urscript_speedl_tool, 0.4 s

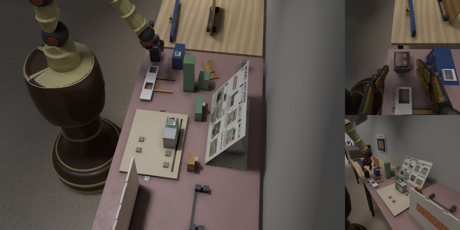R -134 1387 1531, 6 81 58, 99 0 -11, 75. Base. Camera 1511, -2 79 61, 100 2 0

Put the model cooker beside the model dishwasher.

speedl(in_tool([-0.002, -0.002, 0.074, -0.04, 0.01, 0.04]), a=5)
rq_move(110)
set_base([0.000, 0.000, 0.000])
